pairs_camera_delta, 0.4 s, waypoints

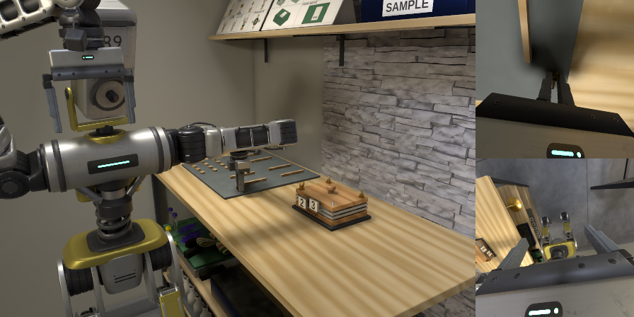R -246 -66 653, 4 96 29, -88 17 -44, 110. L 10 113 1487, 4 95 30, 33 27 -91, 12. Base. Camera 571, -4 -96 -29

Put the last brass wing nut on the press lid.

R: position x=+0 y=+0 z=+0 | L: position x=+9 y=-36 z=-23 grip=-12 | base forward=+0 left=+0 turn_left=+0.0
